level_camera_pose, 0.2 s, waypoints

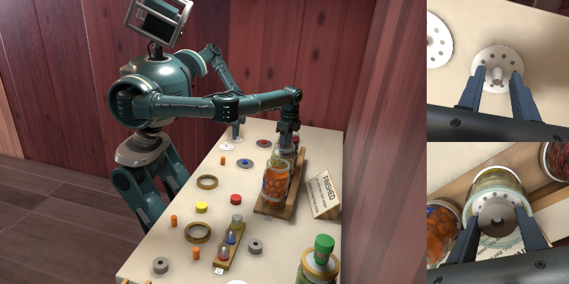R 293 608 1134, 1 100 1, 57 -1 82, 45. L 129 764 1526, 0 100 -1, 34 1 94, 31. Base. Camera 791, 1 47 88, 100 -2 0
R573652533501600501557499582045 L532691631500600499534501594031 B500500500

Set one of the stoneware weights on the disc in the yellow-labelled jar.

R573654533501600501557499582042
